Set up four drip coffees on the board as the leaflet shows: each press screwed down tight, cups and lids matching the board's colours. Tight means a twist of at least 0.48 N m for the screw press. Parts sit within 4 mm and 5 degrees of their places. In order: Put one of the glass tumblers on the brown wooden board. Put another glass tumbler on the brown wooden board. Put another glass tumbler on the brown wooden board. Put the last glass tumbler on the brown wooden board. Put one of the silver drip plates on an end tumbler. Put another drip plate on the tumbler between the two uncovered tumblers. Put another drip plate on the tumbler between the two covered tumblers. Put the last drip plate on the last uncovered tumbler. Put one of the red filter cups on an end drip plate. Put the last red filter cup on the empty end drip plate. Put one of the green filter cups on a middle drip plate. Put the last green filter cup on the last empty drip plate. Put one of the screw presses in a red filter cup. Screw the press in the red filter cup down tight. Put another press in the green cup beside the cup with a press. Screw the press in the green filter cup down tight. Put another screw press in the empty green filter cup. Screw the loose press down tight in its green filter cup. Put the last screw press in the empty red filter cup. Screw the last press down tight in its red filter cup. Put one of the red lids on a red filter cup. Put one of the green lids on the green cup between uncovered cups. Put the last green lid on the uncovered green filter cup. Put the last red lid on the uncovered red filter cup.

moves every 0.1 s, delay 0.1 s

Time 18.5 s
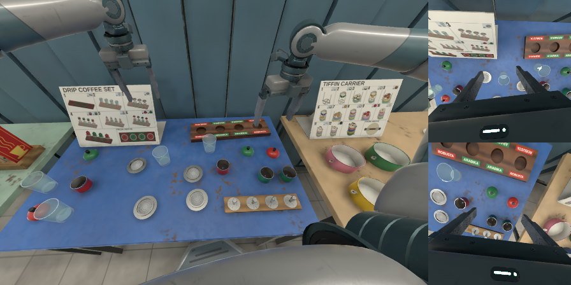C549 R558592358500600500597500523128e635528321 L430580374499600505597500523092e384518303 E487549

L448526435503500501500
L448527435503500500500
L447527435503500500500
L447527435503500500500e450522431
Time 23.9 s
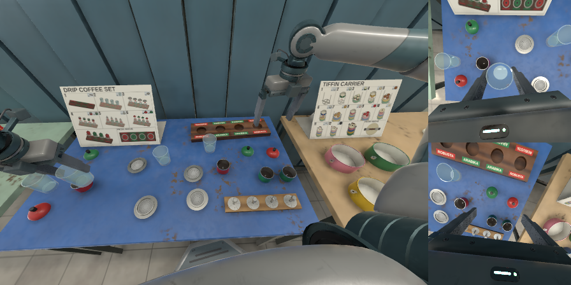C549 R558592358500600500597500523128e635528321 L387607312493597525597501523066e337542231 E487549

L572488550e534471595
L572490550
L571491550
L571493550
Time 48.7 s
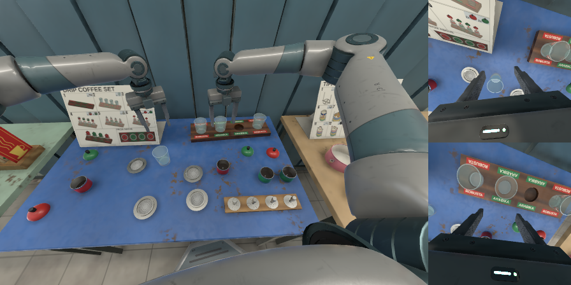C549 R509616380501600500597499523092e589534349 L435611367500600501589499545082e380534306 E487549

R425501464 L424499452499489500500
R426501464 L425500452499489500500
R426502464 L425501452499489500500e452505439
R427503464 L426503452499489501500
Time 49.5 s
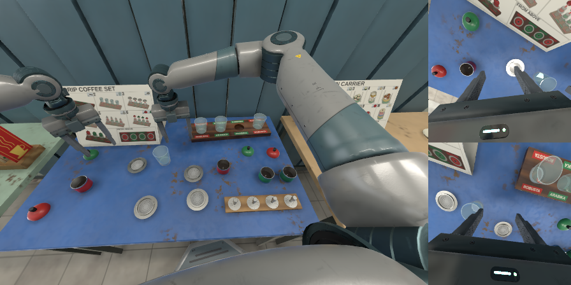C549 R456619355501600500597499523092e539534352 L385613335500600501574499567082e345538260 E487549

R448508474 L478507484
R464509482e462509490 L491504493
R480507490
hold
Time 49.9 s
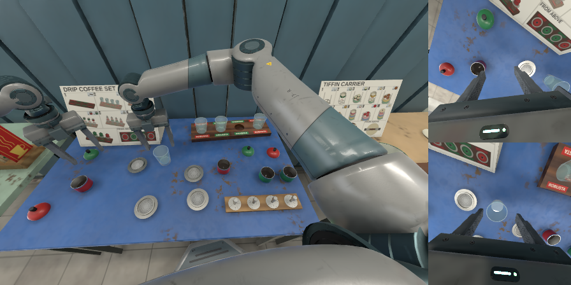C549 R443621348501600500597499523092e527537349 L379615331501600500572499569082e343540255 E487549

R498501498
hold
hold
hold
hold
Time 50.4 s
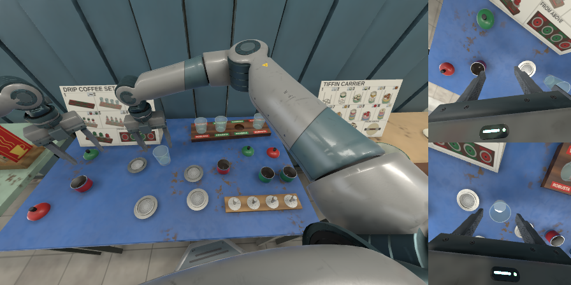C549 R441622348501600500597499523092e524537348 L379615331500600500572500569082e343540255 E487549

R503499500 L502498500
L503498500
hold
hold
hold
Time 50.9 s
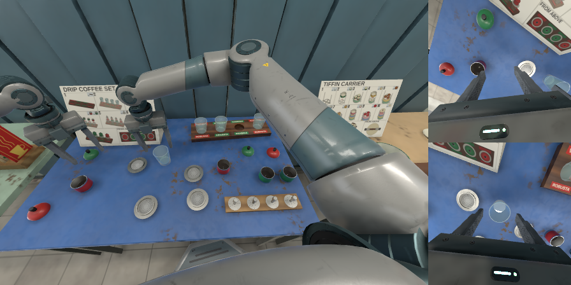C549 R441622348500600500597500523092e525537348 L379615332500600500572500569082e343540255 E487549

hold
R501507498
R502515498
R502525498
R502528499
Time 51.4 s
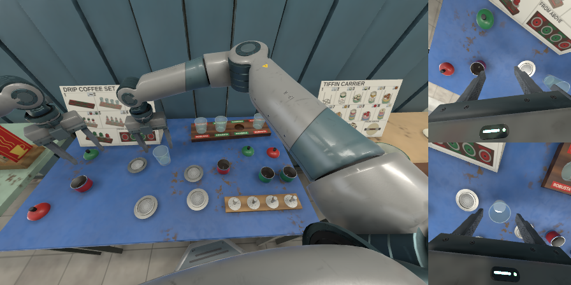C549 R441624348501600500597499523092e524539349 L379615332500600500572500569082e343540255 E487549

R502526498
R501520499
R501512499
R501505499500500501468
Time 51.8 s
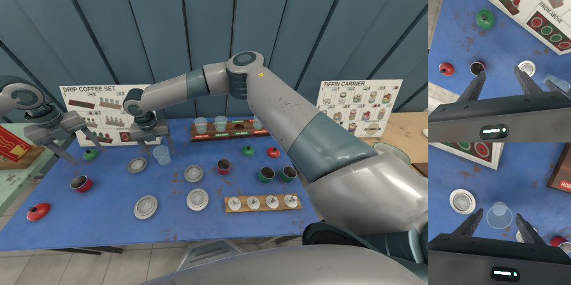C549 R441633348501600500597499523092e524544349 L379615332500600500572500569082e343540255 E487549

hold
hold
hold
R501498499
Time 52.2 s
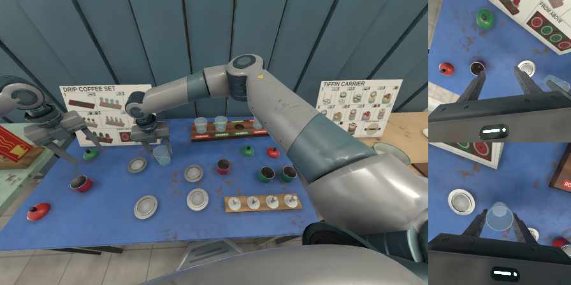C549 R441635348500600500597500523067e524546349 L379615332500600500572500569082e343540255 E487549

R501493499500500500492
R503486500e498489499 L502499500500500500526
R510473505e507481501 L506502501
R521463511 L513507503e504499511
R537456520500500500500 L526517506
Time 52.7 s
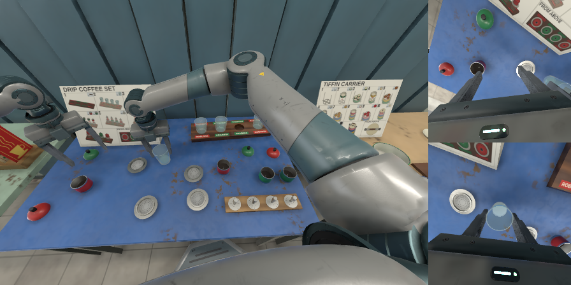C549 R443630348500600500597500523066e527540350 L380616332501600500572500569108e343540256 E487549

R551455528 L538526511
R562460533 L550536514500500501500
R566465536 L556541516
R568469537e561485504 L556542516e524516547
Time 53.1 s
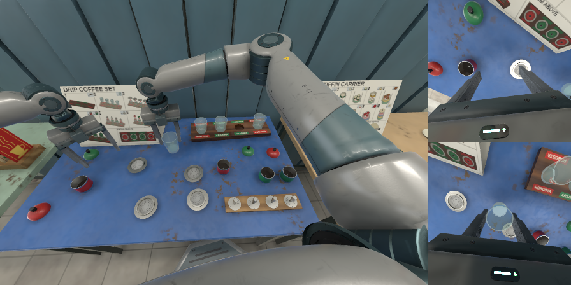C549 R459616358500600500597500523066e546533353 L392625336500600499572500569108e348543268 E487549

R568472537e560487501 L551538514e524516543
R569475538e559489498 L538530510e519513533
R570478538e558494496 L526520506
R571481539e556497494 L514511503
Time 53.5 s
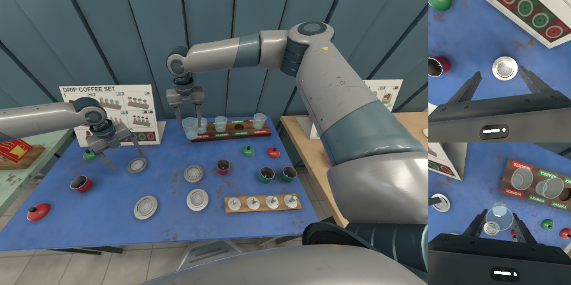C549 R481607371500600500597500523066e566529352 L407638340499600499572501569108e354548279 E487549

R571484539e552500493 L507504501
R572488539e549502492
R572493540e546505491
R573498540e542508491
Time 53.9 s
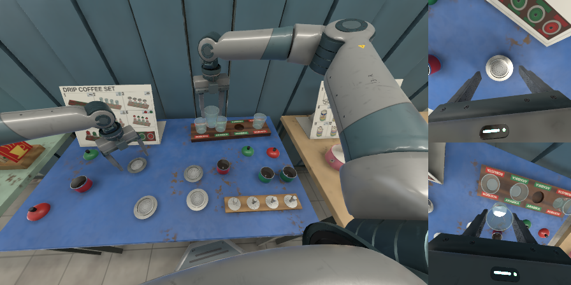C549 R501603382500600500597500523066e580528351 L410640341500600500572500569108e355548281 E487549

R572505539e538511491
R567516537e533516492
R560527533e525521495
R545535525e516523498
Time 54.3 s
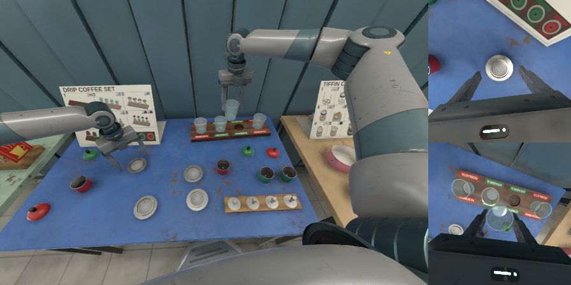C549 R525604396500600499597500523066e595531347 L409640341500600500572500569108e354548281 E487549

R530538516e509523500
R515533507e502518502
R506525502
R501516500
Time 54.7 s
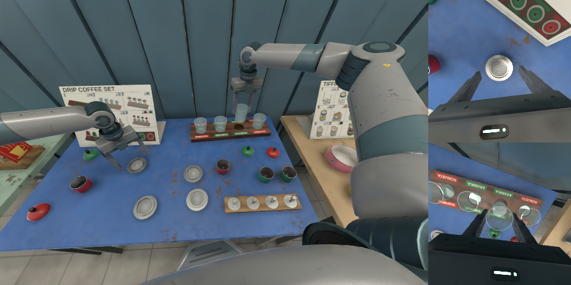C549 R537618403500600499597500523066e600539346 L409640341500600500572500569108e354548280 E487549

R500509499
hold
R500501499
hold
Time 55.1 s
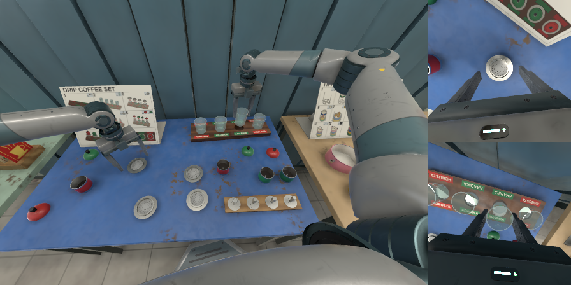C549 R537621404500600500597500523066e600541347 L409640341500600500572500569108e354548281 E487549

hold
L500499499
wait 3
R499498498 L499499499
hold
hold
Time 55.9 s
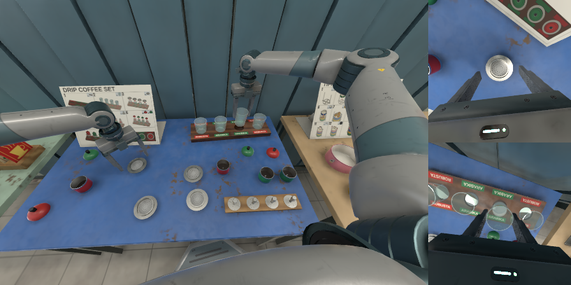C549 R537622403500600500597500523066e600541347 L409640341500600500572500569108e354548280 E487549

hold
hold
R501505499
R502511499
R502519499
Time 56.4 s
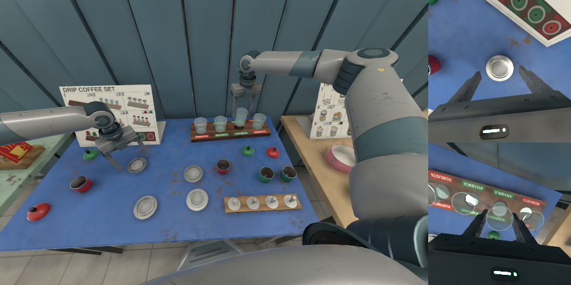C549 R537622403500600500597500523066e600541347 L409640341500600500572500569108e354548280 E487549

R501522499
R500522499
R500518499
R500513499
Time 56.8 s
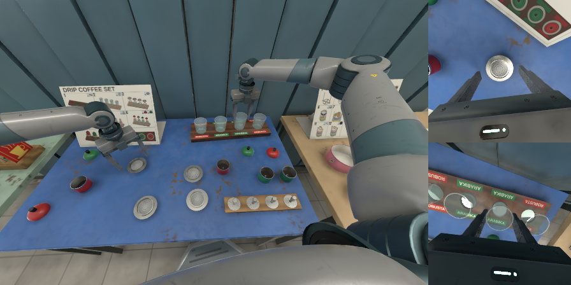C549 R537630403500600500597500523066e600545347 L409640341500600500572500569108e354548280 E487549

R500509498
hold
R500501499
hold
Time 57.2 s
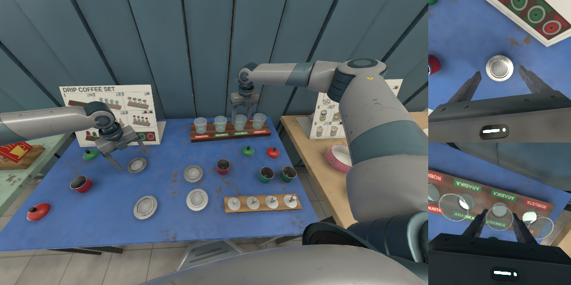C549 R537633403500600500597500523066e599547347 L409640341500600500572500569108e354548280 E487549

hold
hold
hold
R500499499500500500515
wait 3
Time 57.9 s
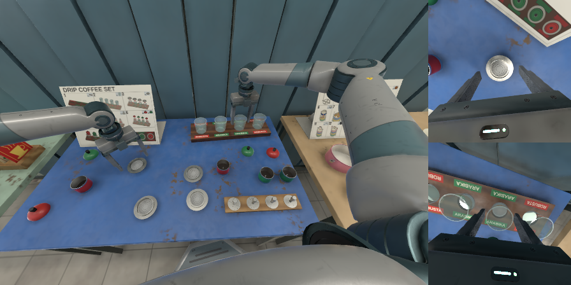C549 R537633404500600500597500523081e599547347 L409640341500600500572500569108e354548280 E487549

R501492499 L500502498
R501479499e498488500 L500507498
R500466492 L500513498
R498459479501499500500 L500518499
R496462459500498500500 L501519499
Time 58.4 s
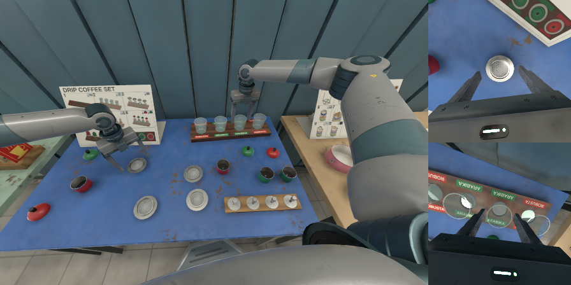C549 R537628403500600500597500523081e600544347 L409642341500600500572501569108e354550280 E487549

R494468438500497500500 L500516499
R493475422499496500500e527483484 L500511499
R492482413499496500500e526486484
R492488411499496500500e519489487 L501502499500500500472
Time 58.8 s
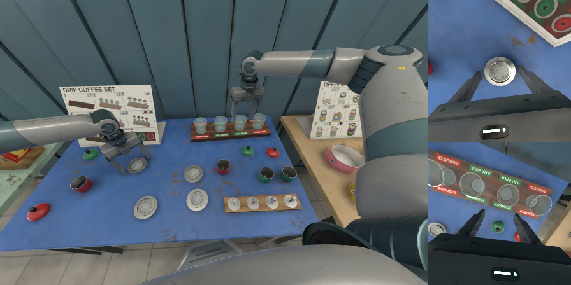C549 R536617386500600501597500526081e608537342 L409648341500600500572501569108e355553281 E487549

R492494415499496500500e515494490
R493499428e509497494 L500496499
R495503446498498500500e503500498 L500490500
R497504466498498500500 L504481503
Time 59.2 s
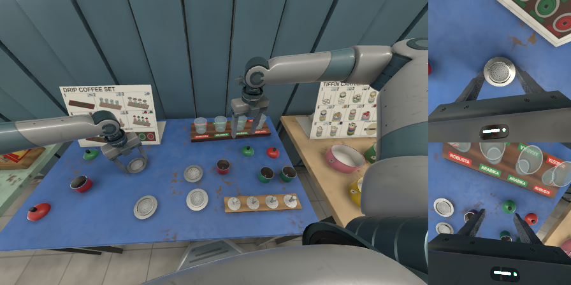C549 R533614357500600502595499530081e615534338 L409648341500600499572501569086e355553282 E487549

R498502482 L513470509501500500493
L526463518501500500504
L540461528500500500500e529480535
L551463537e541480546
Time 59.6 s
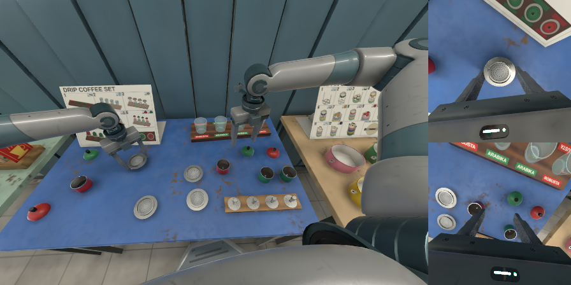C549 R532615351500600500595500532081e615534338 L414639345500600500572500569086e359548287 E487549

L558466542
L561470544
L562474544
L562476545e560493545
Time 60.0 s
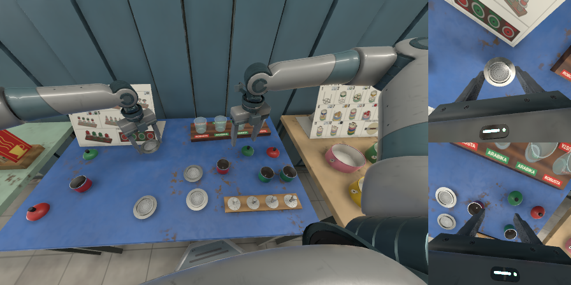C549 R532614350500600500595500532081e615533338 L430628357500600499572501569086e371543299 E487549

L562478545e565493543
L563480545e569494540
L563482545e572497536
L563484545e575500532
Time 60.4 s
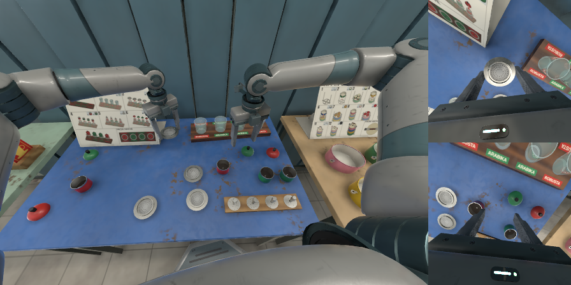C549 R532615350500600500595500532081e615534338 L453621374500600498572501569086e397540317 E487549

L562486545
L557490541
L549494535
L536498527
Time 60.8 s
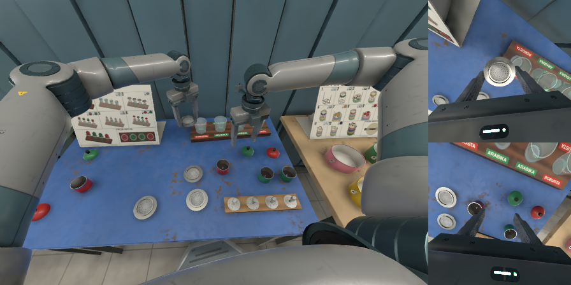C549 R532615350500600500595500532081e615534338 L473617389500600498572501569086e422542325 E487549

L525501518
L514503511
L507504505
L503503502
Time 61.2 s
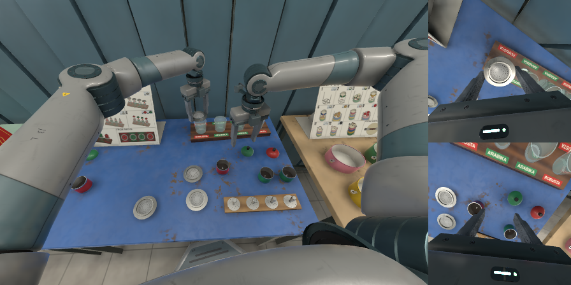C549 R532615350500600500595500532081e614534338 L482617396500600499572501569086e432544326 E487549

hold
hold
hold
hold
hold
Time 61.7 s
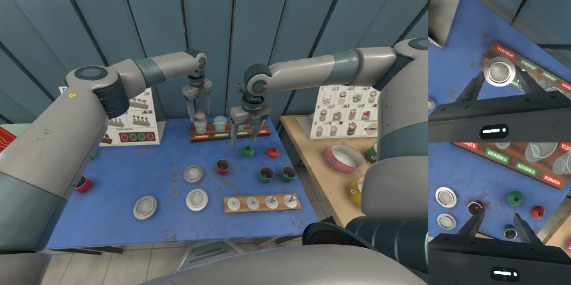C549 R532615350500600500595500532081e614534338 L483618397500600500572500569086e434545327 E487549

L498499498
R499500499
L498499498
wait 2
L499505498
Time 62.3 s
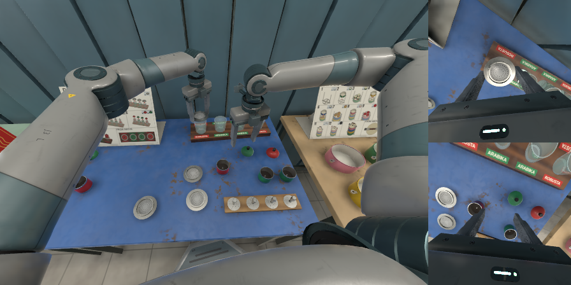C549 R532615350500600500595500532081e614534338 L482618397500600500572500569086e433545327 E487549

L499512498
L499518498
L499519498
L499515499e504510500
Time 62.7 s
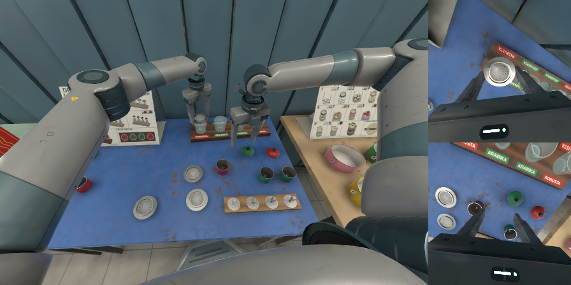C549 R532615350500600500595500532081e614534338 L482623396500600499572501569086e433547327 E487549

L499511499e503506499
R499498498
L500502498
hold
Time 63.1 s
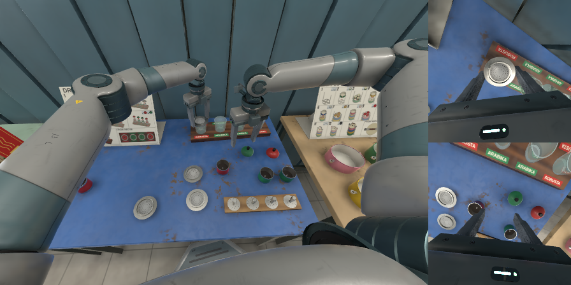C549 R532616350500600500595500532081e614534338 L482627396500600500572500569086e433549327 E487549

hold
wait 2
L499499498500500500511
hold
hold
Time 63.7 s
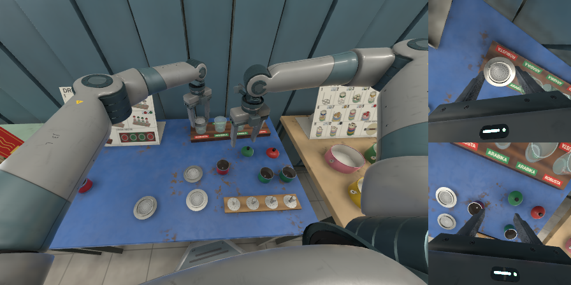C549 R532616350500600500595500532081e614534338 L482627396500600500572500569088e433549327 E487549

hold
R496499498500500500526 L499495499
R491499496 L499487499
R479501492 L494477495
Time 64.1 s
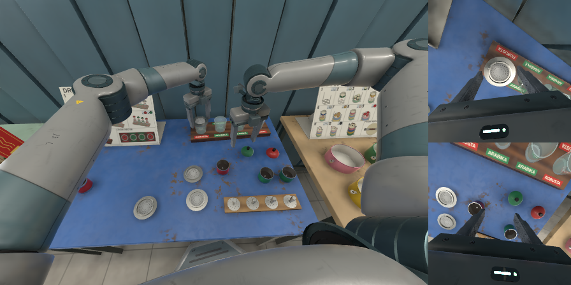C549 R532616350500600500595500532096e614534338 L482627396500600500572501569097e433549327 E487549

R465505487 L485469489
R451511481 L470467479
R439516477e439505528 L453472468e437477486
R432520475e430507528 L440480459500500500485e423481479
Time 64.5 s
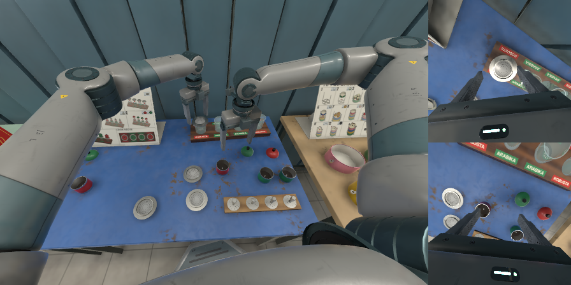C549 R522617347500600500595500532107e605534343 L478619394499600500572500569097e426544326 E487549

R430523474e425511525 L432488453e418484473
R431526474e424516521 L430494450e420490468
R432529475 L429498449e423494463
R437531476 L429501450e426500459
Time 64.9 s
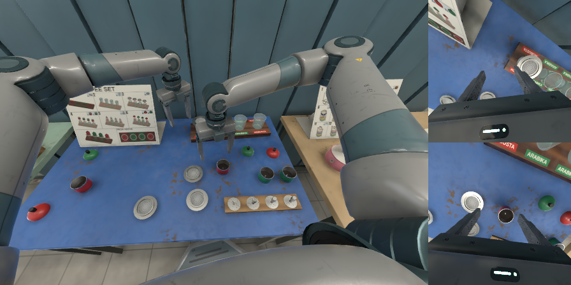C549 R500624339501600500595499532107e581537352 L458613380500600501572500569082e400537317 E487549

R444532479 L429504450e431502456
R457529484 L429506450e434505452
R473525489 L430508450e439505449
R487517494 L430508451e442506445
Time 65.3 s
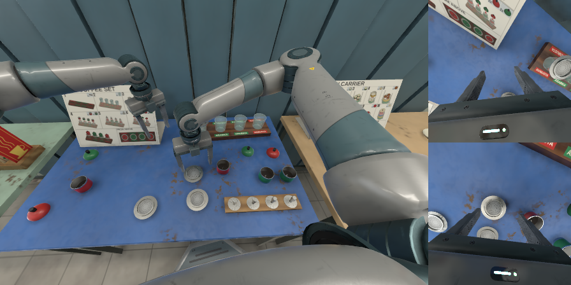C549 R481635332501600500595499532107e559544355 L435614364500600501572499569082e376536303 E487549

R495509497 L431509451499500500500e446508442
L431511451e451510441
L431512451e455511438
L431513451e459511435
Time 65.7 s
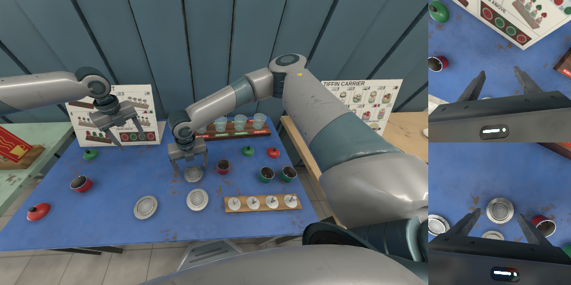C549 R477640331500600500595500532107e554547355 L412617348500600501572499569082e357538283 E487549

L431514452
L432515452
L433516452
L435517454
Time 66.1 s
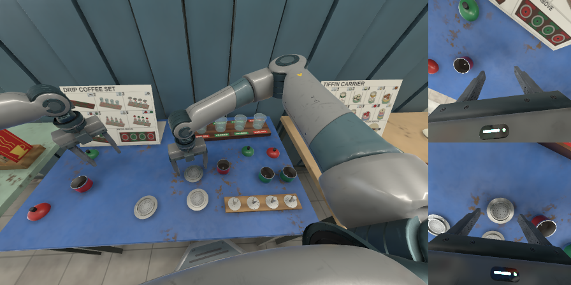C549 R477640331500600500595500532107e555547355 L386623330500600501572499569082e342544254 E487549

L440518457
L451518465
L465516475
L480511486
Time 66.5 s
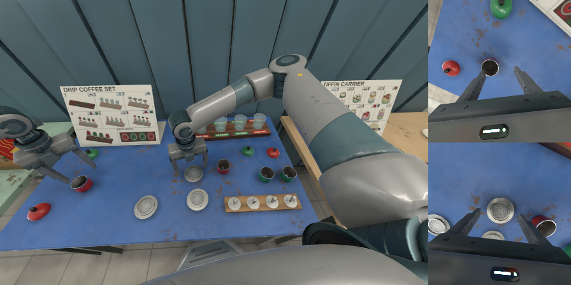C549 R478640331500600500595500532107e555547356 L367629317501600500572499569082e337549236 E487549

L491506493
hold
hold
hold
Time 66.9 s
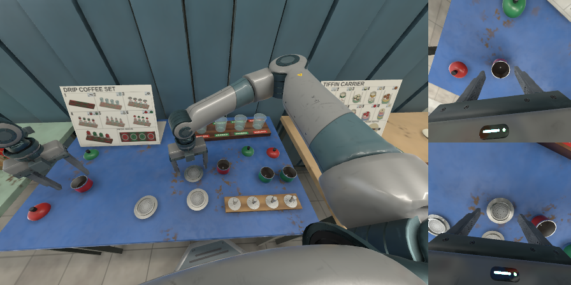C549 R478640331500600500595500532107e555547355 L363632314500600500572500569082e337549234 E487549

hold
hold
R502499500 L502498500e501496504
R503499500 L504498501
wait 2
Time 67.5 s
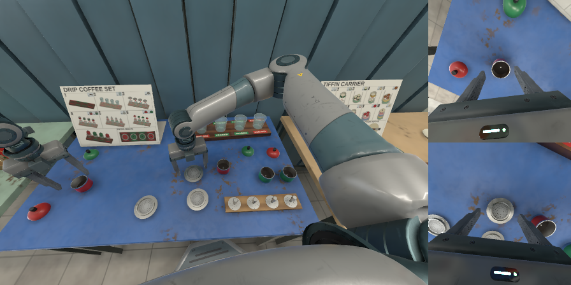C549 R478639331500600500595500532107e556547355 L363632314500600500572500569082e337548235 E487549

hold
hold
R501505499
R501510499
R501517499
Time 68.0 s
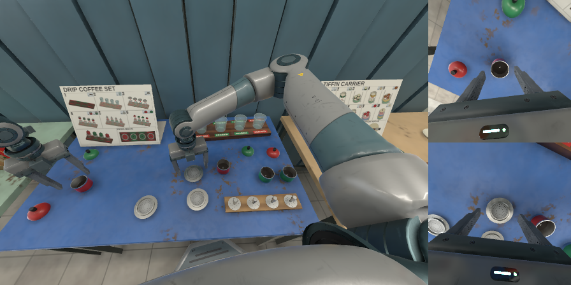C549 R478640331500600500595500532107e555548356 L363631314500600500572500569082e337548235 E487549

R501519500
R501518499
R501515499
R501509499
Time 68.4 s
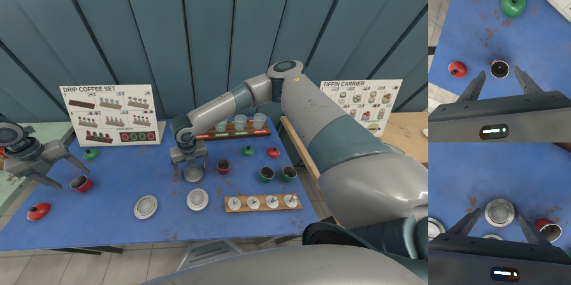C549 R478646331500600500595500532107e555552355 L363631314500600500572500569082e337548235 E487549

R501504500500501500472
hold
R501499499
hold
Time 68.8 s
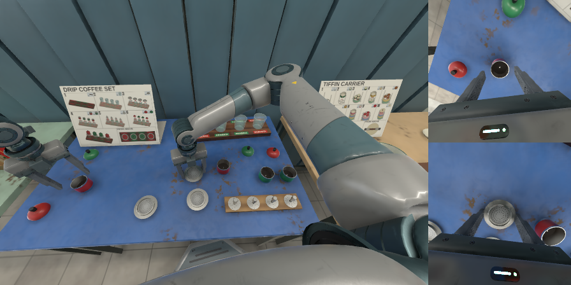C549 R478648331501600500595500531086e555553356 L363631314500600500572500569082e337548235 E487549

R501498499
R501493499501499501493
R502486501
R508475507
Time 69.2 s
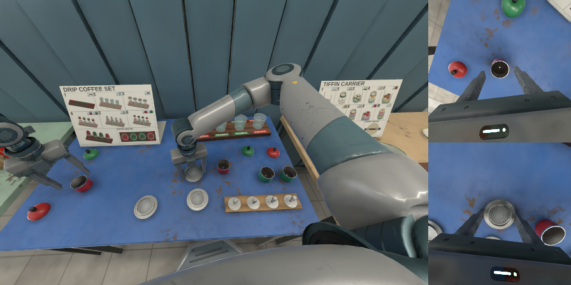C549 R478647331500600500595500531086e555553355 L363632314500600500572500569082e337548235 E487549

R516466517500500500500
R528461532e535472498
R538461544e546471496
R545464553
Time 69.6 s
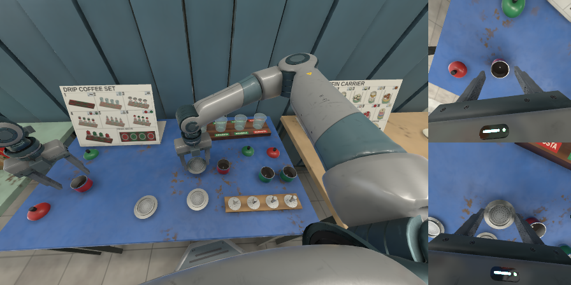C549 R484636338500600500595500532086e562546356 L364631314500600500572500569082e337548235 E487549

R548468556
R550473558
R551476559
R551477560
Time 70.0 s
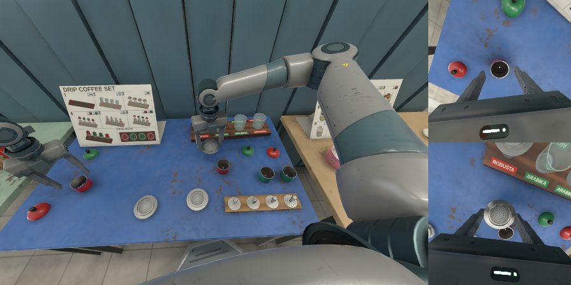C549 R499626357500600500595501532086e580539353 L363631314500600500572500569082e337548235 E487549

R552479560e536494489
R552481560e529493490
R552483560
R552485561
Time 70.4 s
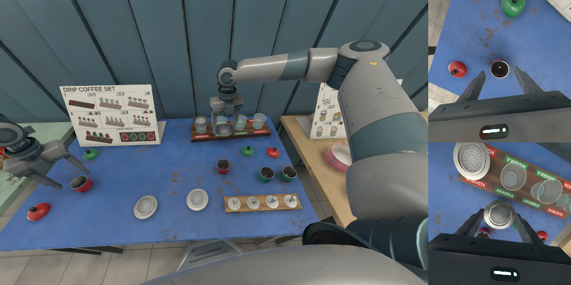C549 R515620377500600499595500532086e593538349 L363632314500600500572500569082e337548235 E487549

R550488559
R545492552
R538496542
R527500530
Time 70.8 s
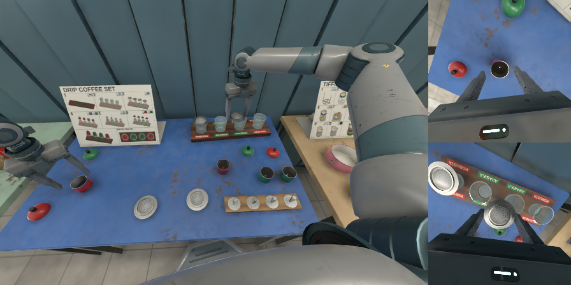C549 R533616398499600499595501532086e600538347 L363632314500600500572500569082e337548234 E487549

R518502520
R510504511
R506504506e496502502
Re497499501
